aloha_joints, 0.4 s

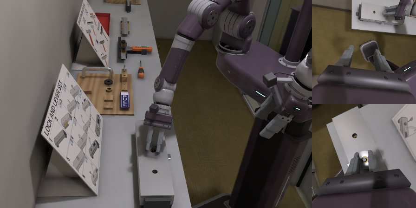R joints -8 23 85 50 108 24 34, 484 -43 104, 40 45 -80, 76 -64 2, 26. L joints 28 -9 25 119 30 45 100, 348 254 379, 22 -28 -93, -52 -84 13, 60. Torso joints 883. Base. Camera 971 681 879, -46 -69 -56, -86 50 8
[0.496, -0.154, 0.442, 2.070, 0.520, 0.793, 1.739, 0.63, -0.135, 0.397, 1.484, 0.873, 1.879, 0.421, 0.599, 0.27, 0.883, 0.000, 0.000, 0.000]

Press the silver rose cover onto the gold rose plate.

[0.496, -0.154, 0.442, 2.070, 0.520, 0.793, 1.740, 0.63, -0.138, 0.392, 1.476, 0.886, 1.872, 0.415, 0.609, 0.27, 0.884, 0.000, 0.000, 0.000]
